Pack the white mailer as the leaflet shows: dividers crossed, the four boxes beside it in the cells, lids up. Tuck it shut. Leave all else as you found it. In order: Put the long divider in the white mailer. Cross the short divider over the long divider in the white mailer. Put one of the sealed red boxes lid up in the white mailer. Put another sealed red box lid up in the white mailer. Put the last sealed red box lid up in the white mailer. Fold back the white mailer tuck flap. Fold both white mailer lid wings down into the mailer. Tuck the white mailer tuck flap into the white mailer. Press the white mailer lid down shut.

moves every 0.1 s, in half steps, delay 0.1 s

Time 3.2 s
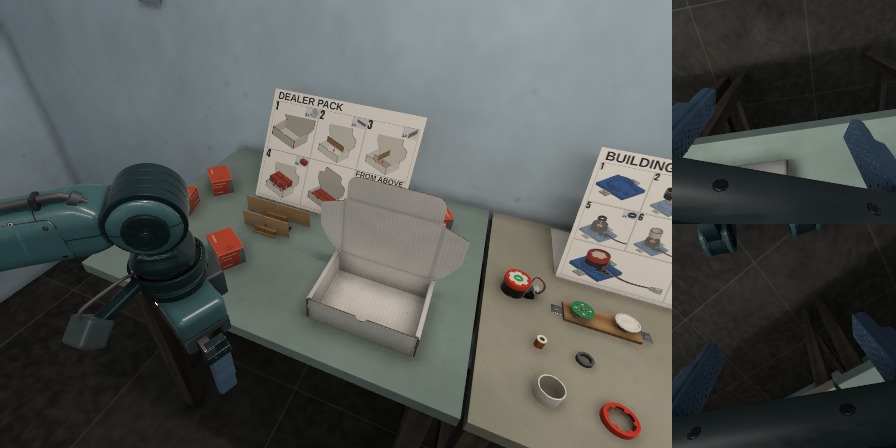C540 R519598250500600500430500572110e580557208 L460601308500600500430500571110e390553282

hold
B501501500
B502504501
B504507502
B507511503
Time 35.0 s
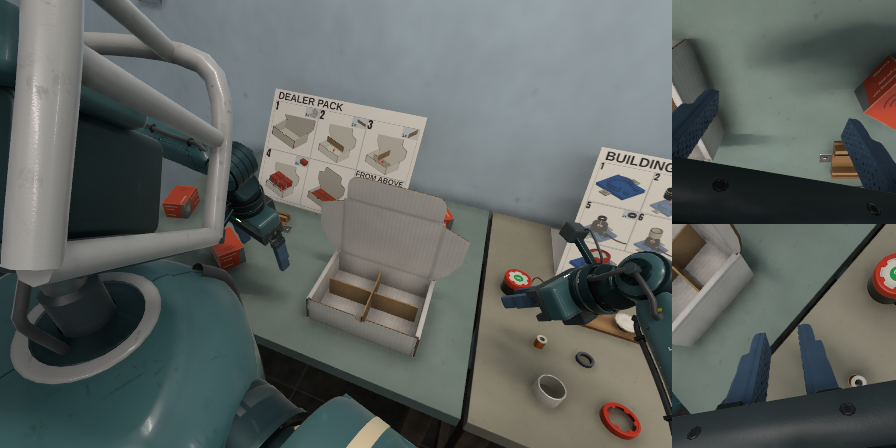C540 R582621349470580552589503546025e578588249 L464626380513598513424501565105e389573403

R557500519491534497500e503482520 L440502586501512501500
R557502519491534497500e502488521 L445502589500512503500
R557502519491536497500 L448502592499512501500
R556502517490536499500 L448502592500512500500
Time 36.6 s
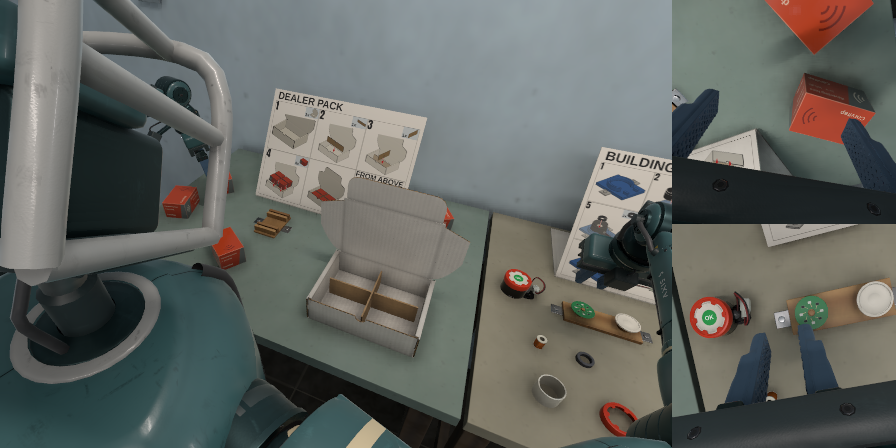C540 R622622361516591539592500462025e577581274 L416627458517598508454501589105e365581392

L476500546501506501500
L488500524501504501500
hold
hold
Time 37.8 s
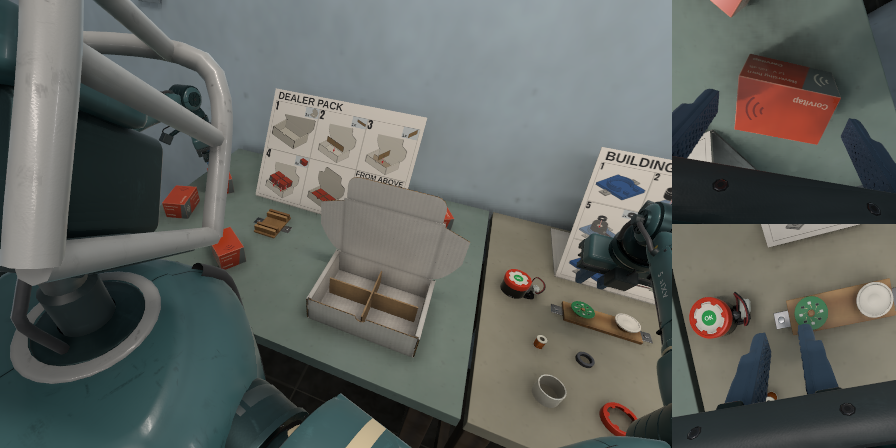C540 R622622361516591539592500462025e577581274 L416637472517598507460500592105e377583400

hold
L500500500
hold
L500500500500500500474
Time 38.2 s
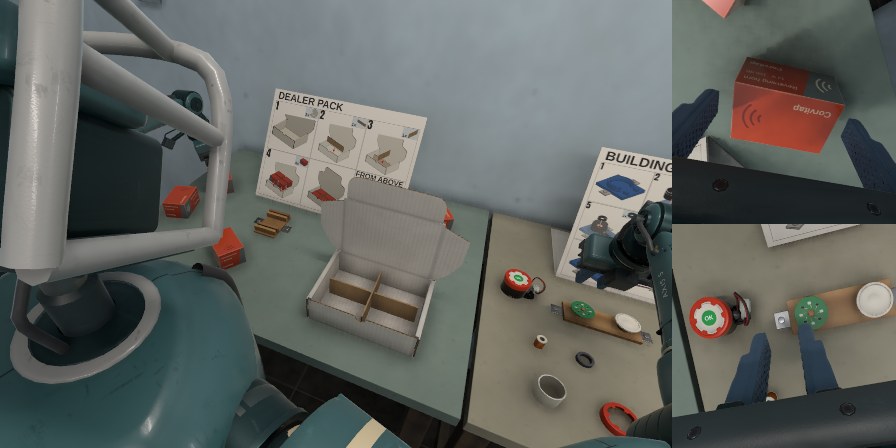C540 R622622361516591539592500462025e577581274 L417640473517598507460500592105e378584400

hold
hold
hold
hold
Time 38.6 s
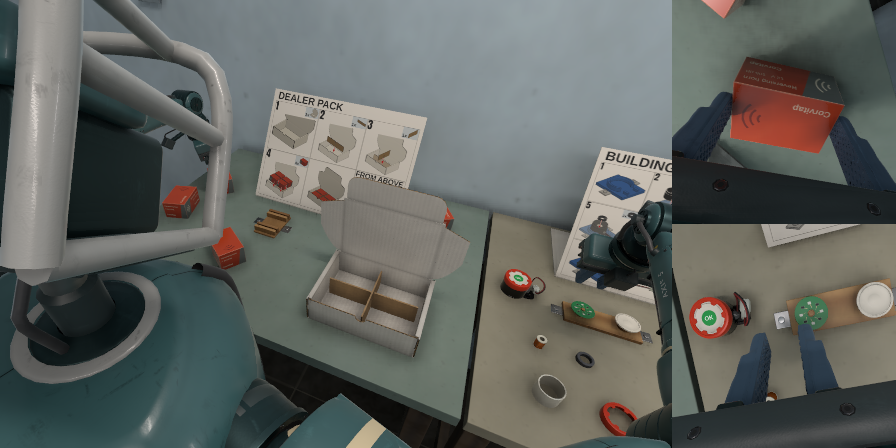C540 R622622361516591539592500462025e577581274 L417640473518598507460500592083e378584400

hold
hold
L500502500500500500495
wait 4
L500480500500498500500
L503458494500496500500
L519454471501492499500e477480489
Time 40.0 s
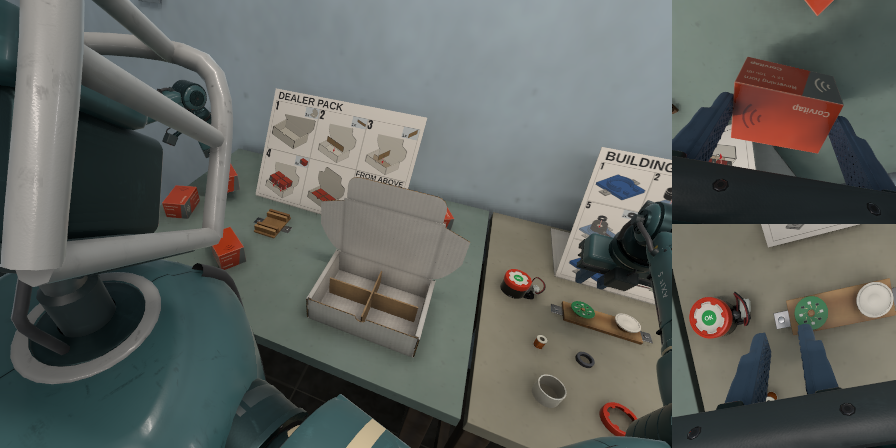C540 R622622361516591539592500462025e577581274 L425630459516598510452499588082e370581396

L557486408499488499500
L556486407499488499500
L555484408499488499500
L557484408499488499500e506490503
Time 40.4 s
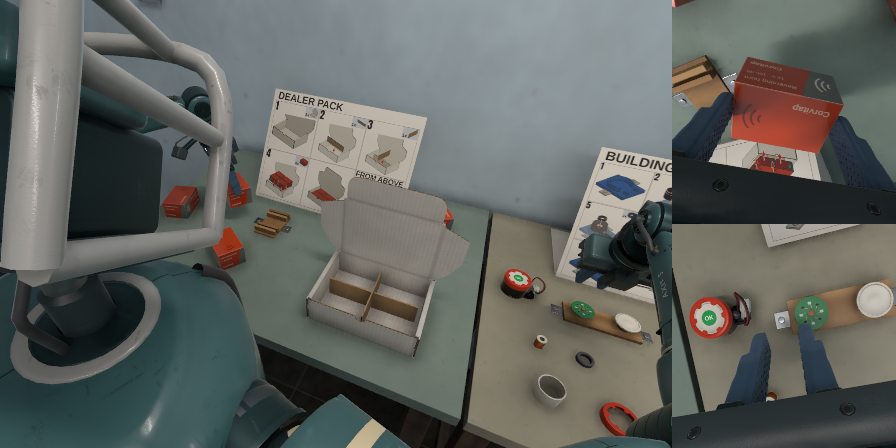C540 R622622361516591539592500462025e577581274 L438626437516598511443500582082e366581393

L557484408499488499500e514488508
L557486408499488499500e521488512
L557486408499488499500e529486516
L557484408500488500500
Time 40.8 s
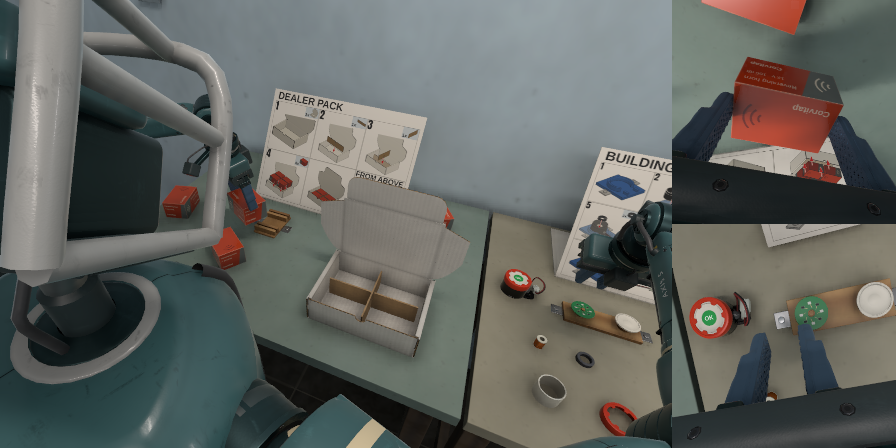C540 R622622361516591539592500462025e577581274 L449623419515598512436500577082e368579394

L556484410500488500500
L555486411499488499500
L556486410499488499500
L555484408499488499500e575470522
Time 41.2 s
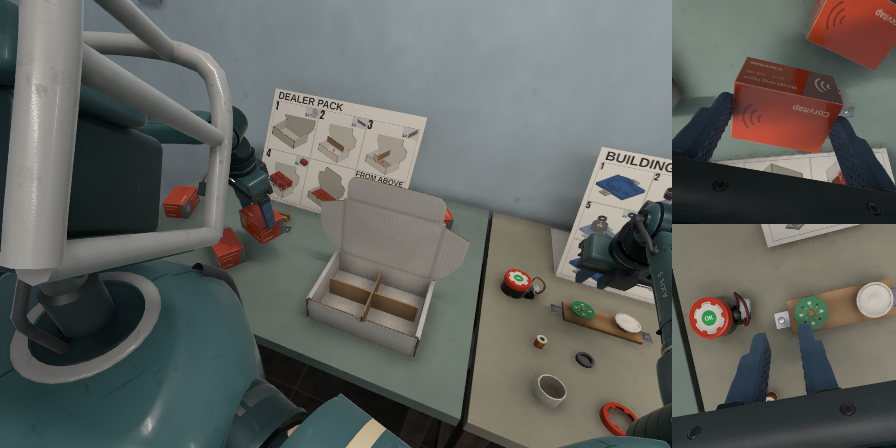C540 R622622361516591539592500462025e577581274 L462620399514598514430500571082e378575399

L555484408499488499500e585464518
L557486408500488500500e597462515
L559488412500488500500e603464508
L566488417499486499500e612466499
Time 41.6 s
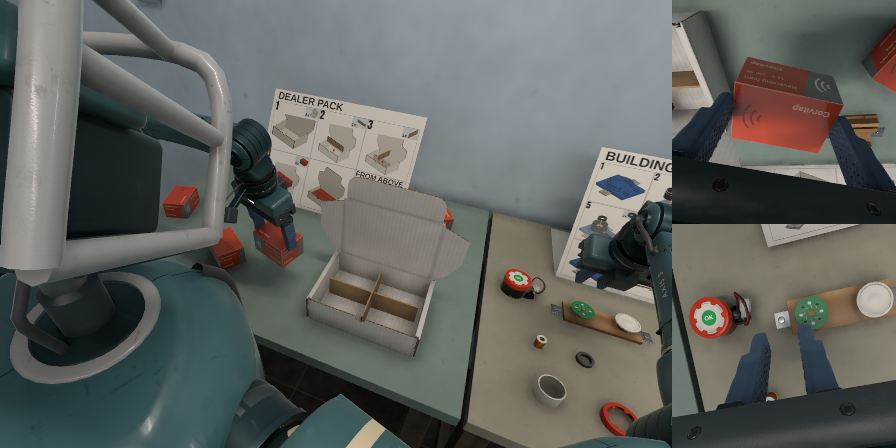C540 R622622361516591539592500462025e577581274 L474617379512598515423499564082e397568404

L573490426499486499500e616470489
L584496439499486499500e616476481
L594502454499486499500
L601506475500486500500
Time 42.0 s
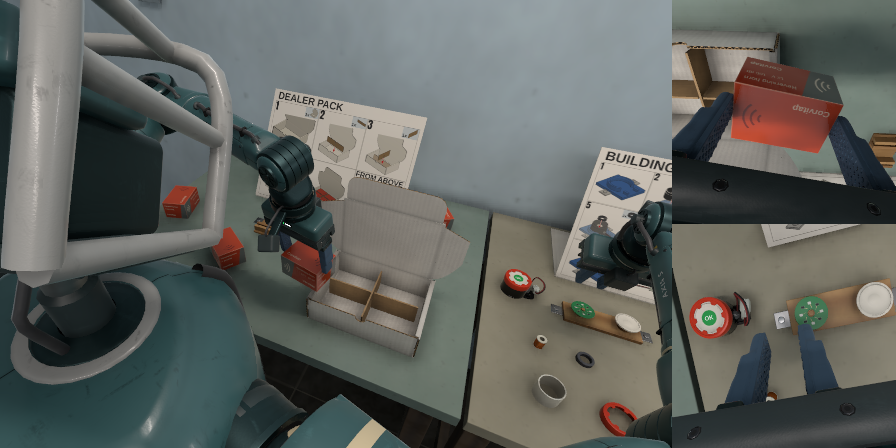C540 R622622361516591539592500462025e577581274 L491615364510598516417500555082e423561402

L605510492501486499500
L606514505500488497500
L604516513500488497500
L605516518501488499500
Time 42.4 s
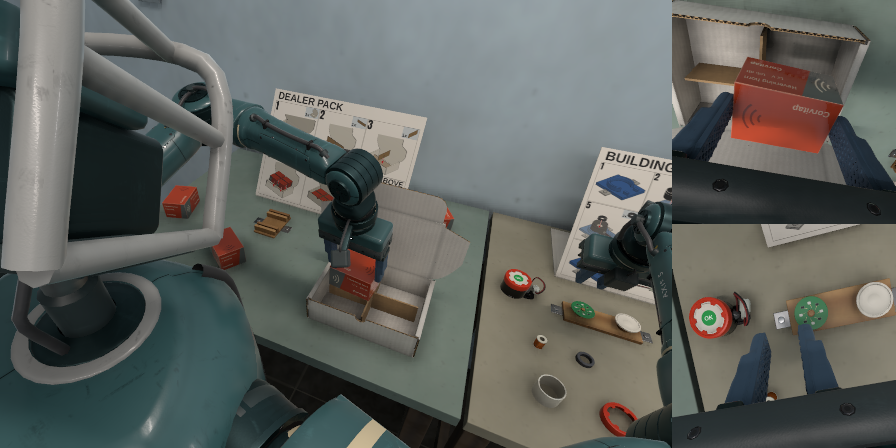C540 R622622361516591539592500462025e577581274 L514618362509598516411500547082e444562394

L597516515501490499500e567512456
L575512514501492499500
L554508513501494499500
L527504509
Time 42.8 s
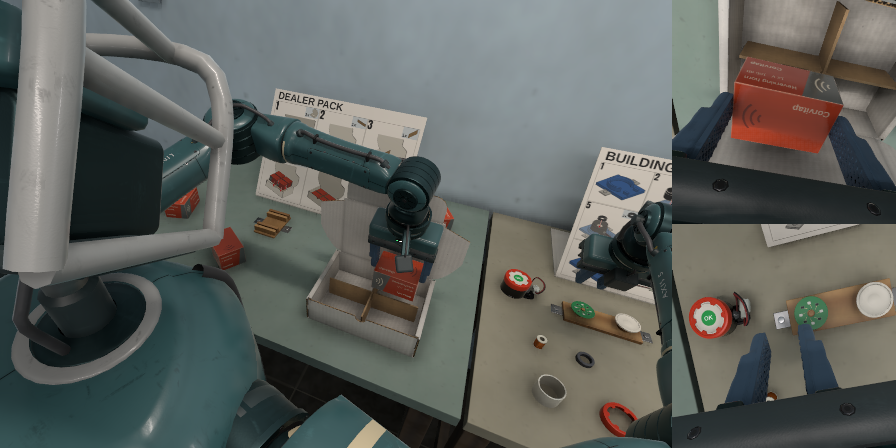C540 R622622361516591539592500462025e577581274 L533621364507598517408500540082e459565385

L509502505
hold
hold
hold
hold
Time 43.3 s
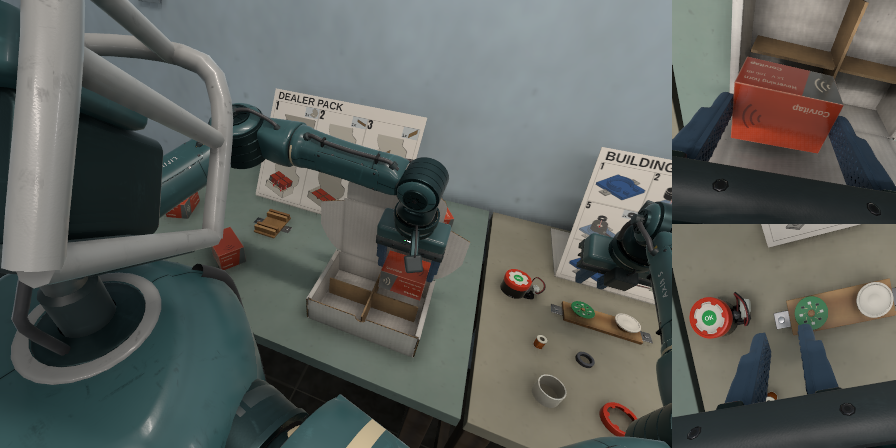C540 R622622361516591539592500462025e577581274 L535621365508598518408500539082e461566383

L503516506
L505532513
L503538511
L500534506
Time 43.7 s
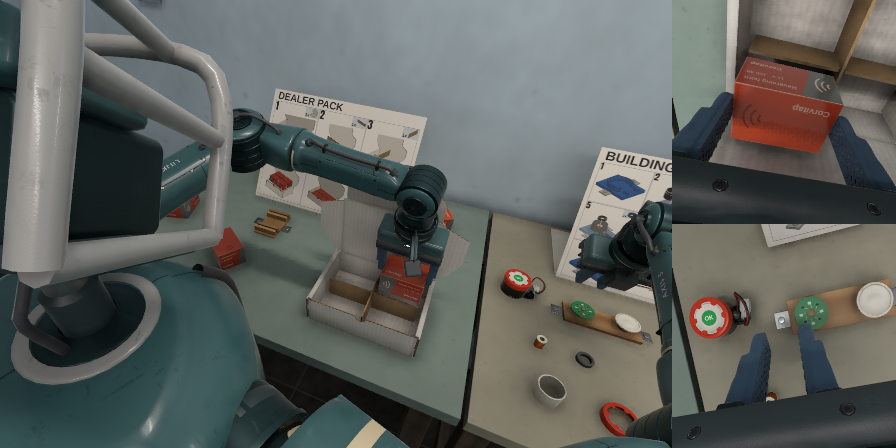C540 R622622361516591539592500462025e577581274 L536627367507598517408500539082e462569384

L494532503
L490528504
L492528503
L497528500
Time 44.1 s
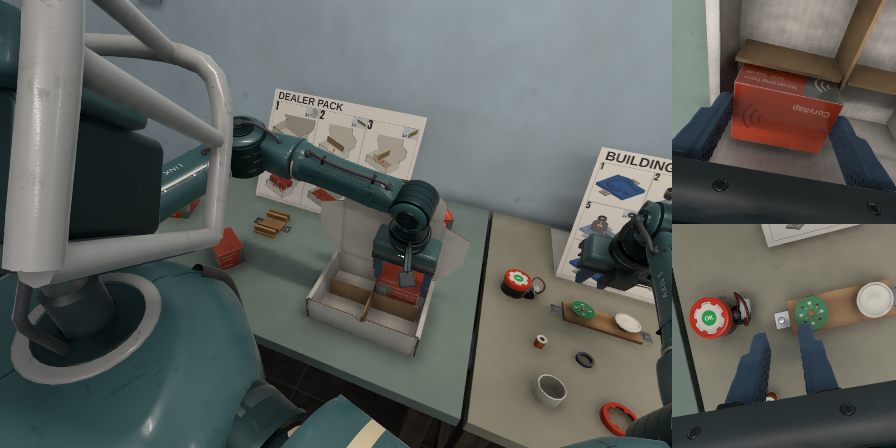C540 R622622361516591539592500462025e577581274 L534633368507598518408500539082e461571385

L500524500
L500518500
L500510500
Le501496499
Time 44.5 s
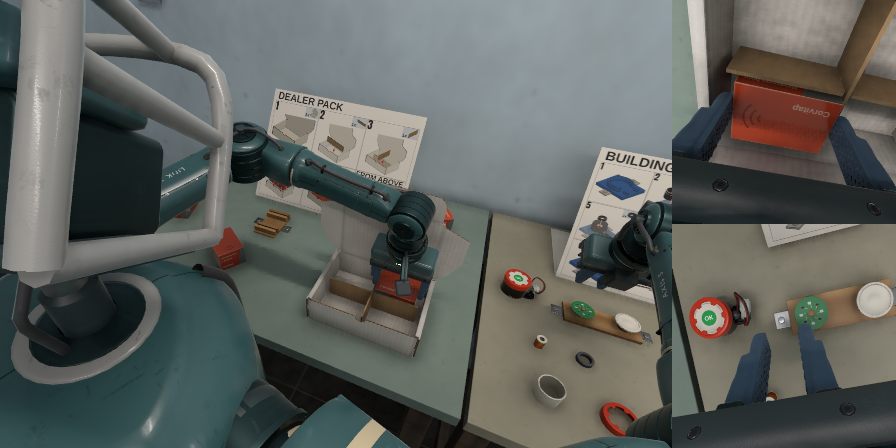C540 R622622361516591539592500462025e577581274 L534638368507598518408500539082e461575386

hold
hold
L500500500500500500510
L500500500500500500508
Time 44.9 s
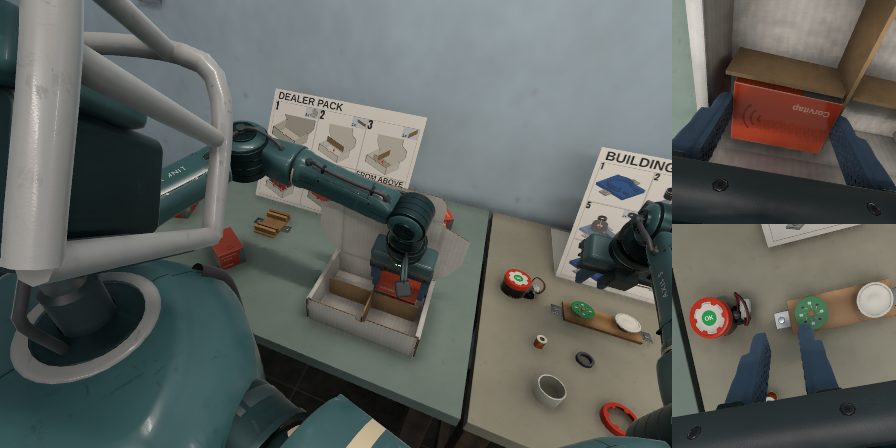C540 R622622361516591539592500462025e577581274 L534638368507598518408500539084e461574386

hold
hold
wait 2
L500480500
L496458502500496500500
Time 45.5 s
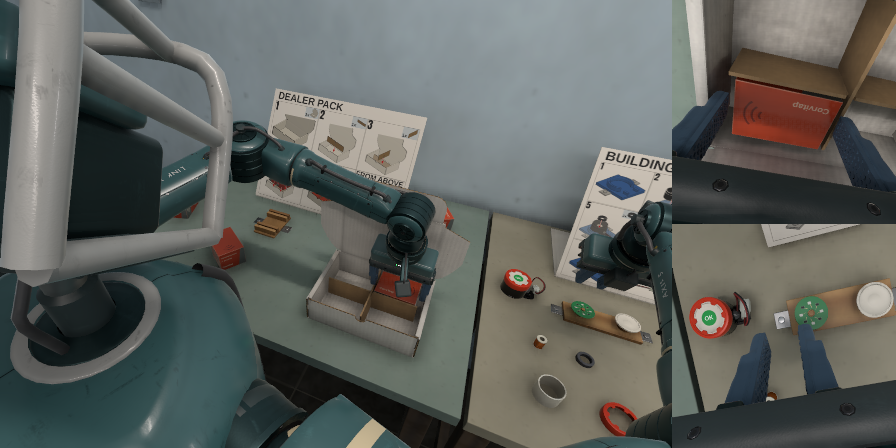C540 R622622361516591539592500462025e577581274 L534638368507598518408500539090e461574386

L480450500499486499500
L458456501500474500500
L427470504500466500500e453468529
L403484506500464500500e434472540
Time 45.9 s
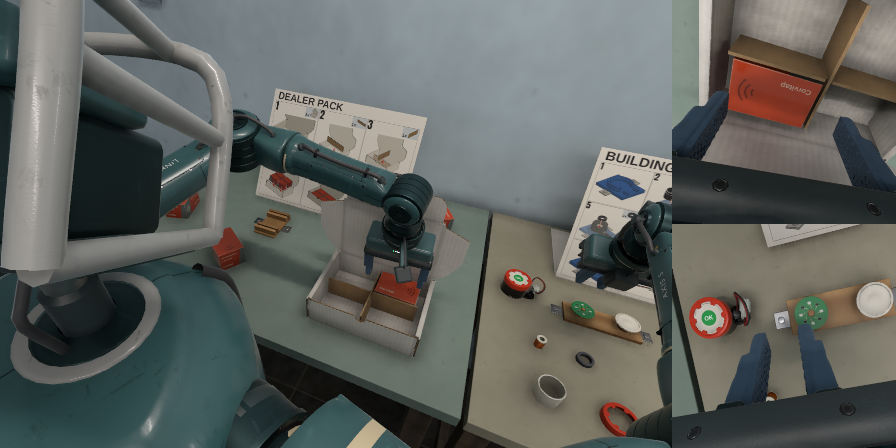C540 R622622361516591539592500462025e577581274 L528627368505598519404500526090e455567390

L390492508500462500500e427480541
L391492509500462500500e422482538
L396494516499462501500
L396494525499460501500
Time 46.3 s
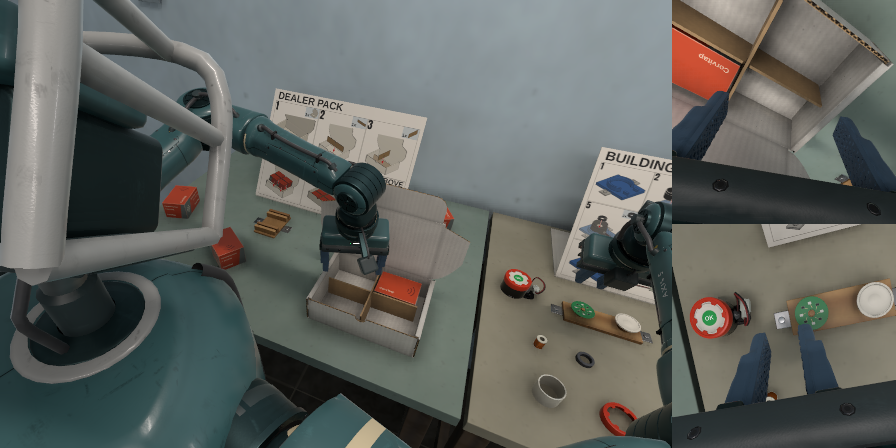C540 R622622361516591539592500462025e577581274 L504625370501598520400501498090e438563398

L399496536499462501500
L403498546499462501500
L409500554499462501500e406500515
L411500564500462503500
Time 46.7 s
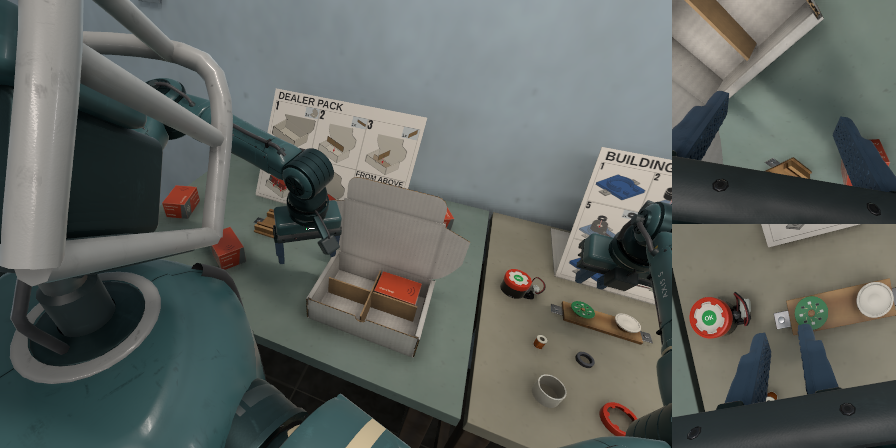C540 R622622361516591539592500462025e577581274 L483624378495598518405501470090e417563403

L414498570500462503500
L415500571500462500500
L415500571500462500500
L417500572501462501500
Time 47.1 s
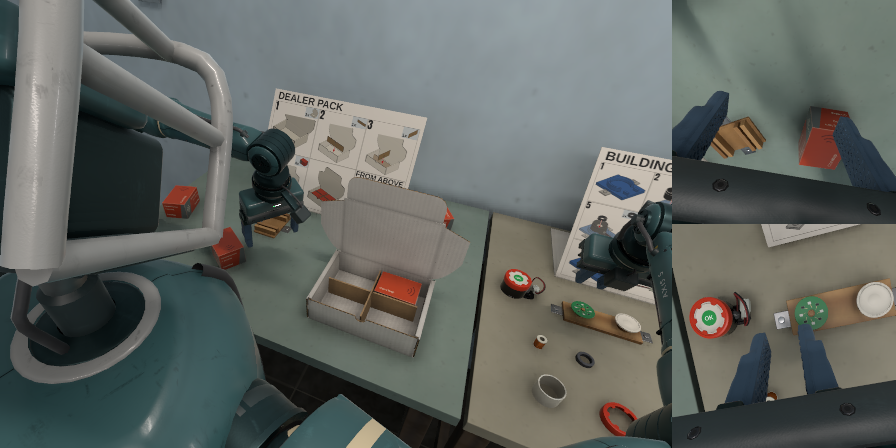C540 R622622361516591539592500462025e577581274 L466624391491598516415501447090e400565404

L417500572501462501500e419516480
L418502571501462501500e425516478
L417502572501462501500e432522476
L417502572499464501500e436522474
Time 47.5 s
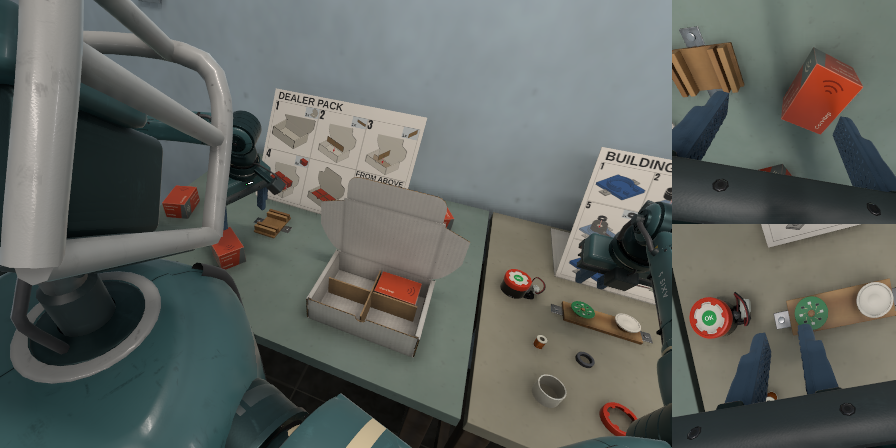C540 R622622361516591539592500462025e577581274 L448624407486598513434501425090e381570399

L418502571500464500500e447516474
L419504572501464501500
L419504572501462501500
R500500500 L419506572501462501500
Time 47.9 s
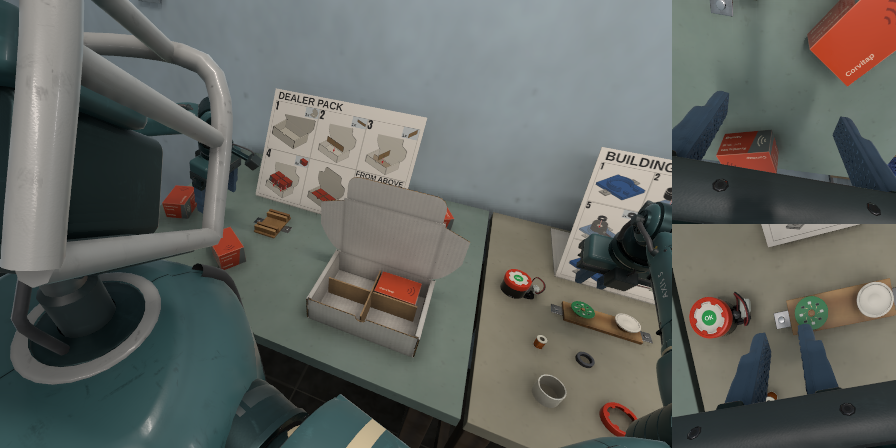C540 R622622361516591539592500462025e577581274 L430625423483598508458500409090e369574394

L422506570501464501500
L426506568501466501500
L443504554501474501500
L460504539501482501500
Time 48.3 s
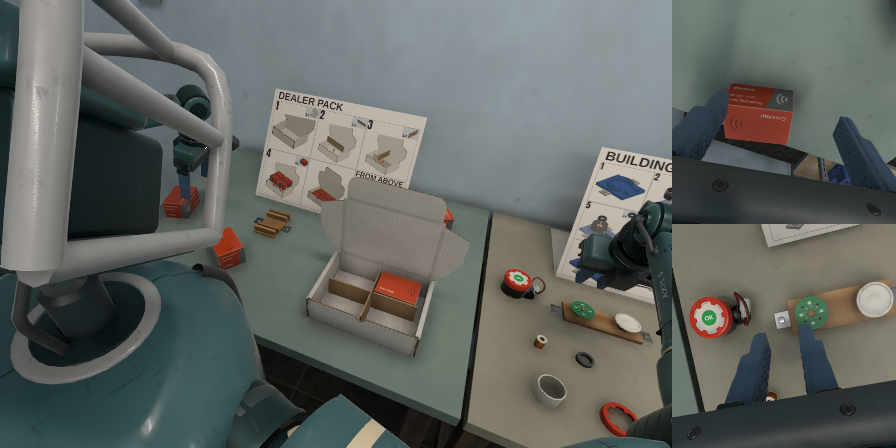C540 R622622361516591539592500462025e577581274 L413626438481598503484500401090e364577391

L482502519
L494500506500498500500
hold
hold
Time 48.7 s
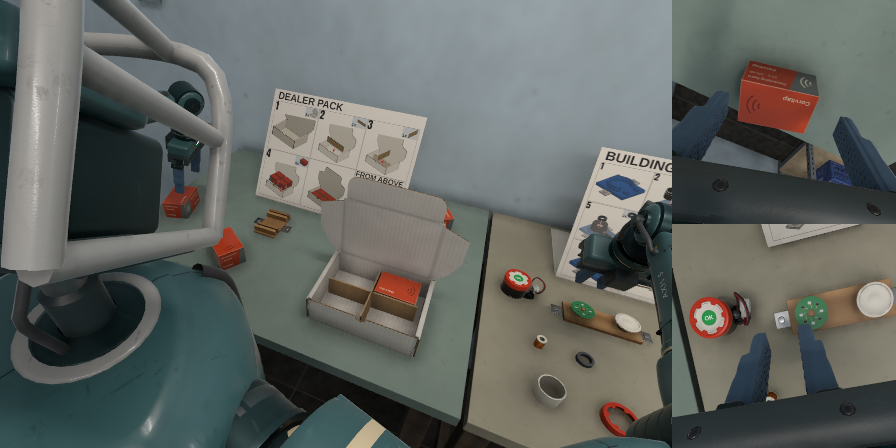C540 R622622361516591539592500462025e577581274 L407627443481598501493500400090e364578391

hold
hold
L486516503500500500515
L472532506
L468544508
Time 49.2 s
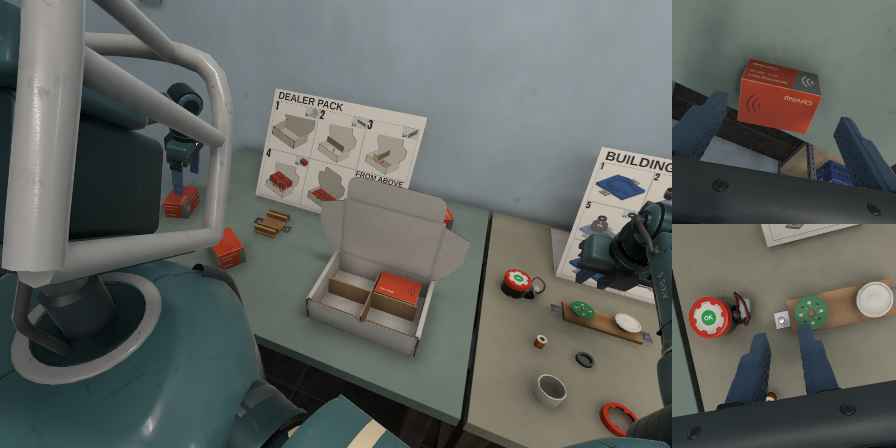C540 R622622361516591539592500462025e577581274 L405629444481598501493500400096e363578391

L475546506500502500500
L486542503
L493534502
L497518500
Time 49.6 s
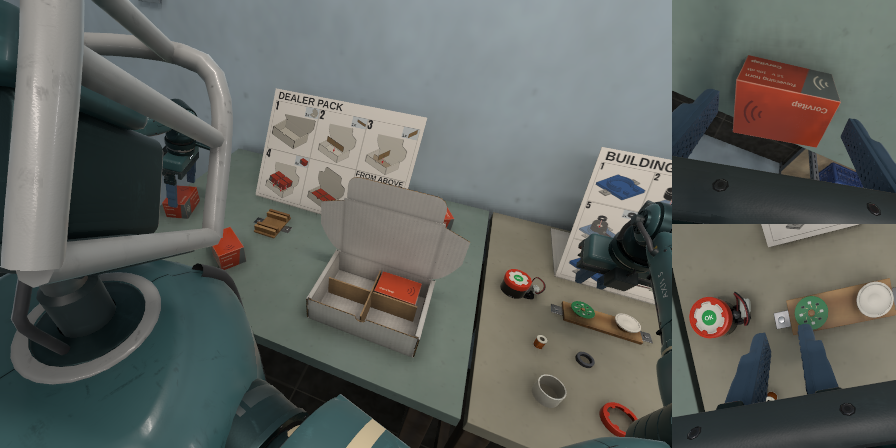C540 R622622361516591539592500462025e577581274 L401639445481598501492500400105e361581389

L500504500
hold
hold
L500500500500500500474
hold
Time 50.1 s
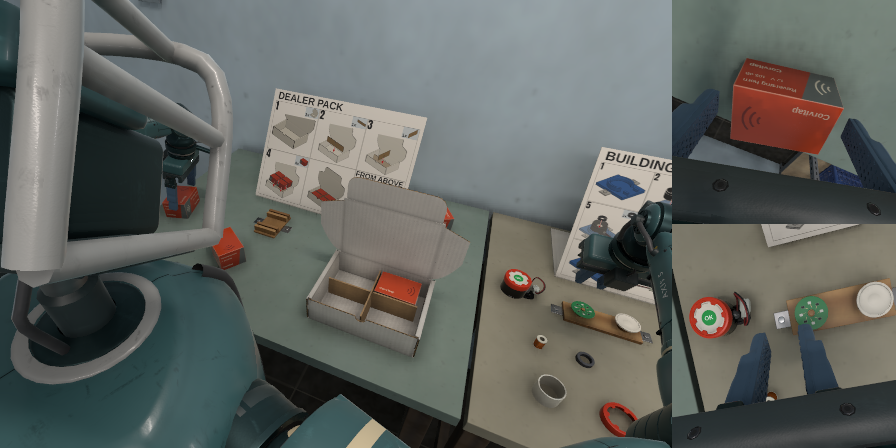C540 R622622361516591539592500462025e577581274 L401640445481598501492500400102e361581389

hold
hold
hold
hold
hold
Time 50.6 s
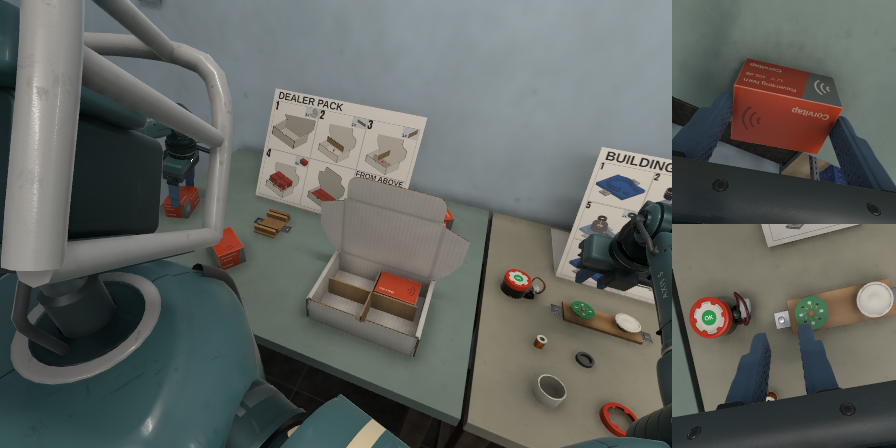C540 R622622361516591539592500462025e577581274 L401640445481598501492500400082e361581389

L500500500500500500495
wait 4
L500478500500504500500
L500456500500508500500
L507438496500518500500e497482494
L518432487500528500500
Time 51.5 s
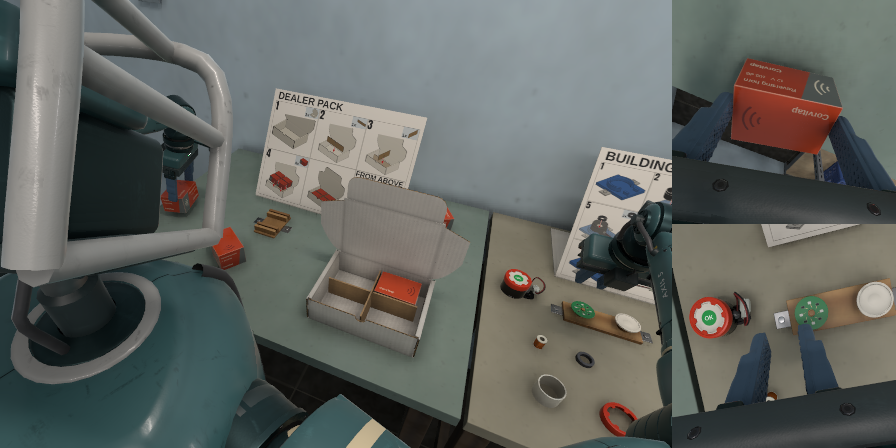C540 R622622361516591539592500462025e577581274 L401634445481598502487500401082e360581389

L539448468500534500500
L557474449500536500500
L569486439500536500500
L575488436500536500500
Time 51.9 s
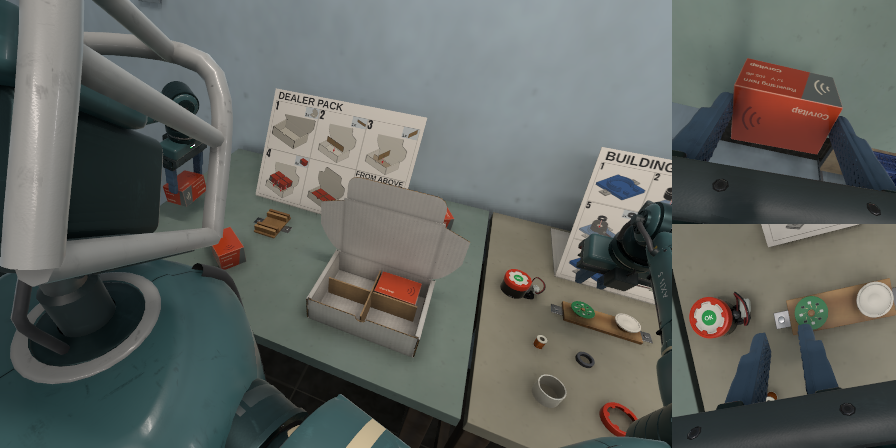C540 R622622361516591539592500462025e577581274 L413624435483598509459501409082e360578388

L575488436497536500500
L576488435497536500500
L575490436499536499500
L576490435499536499500e536474520
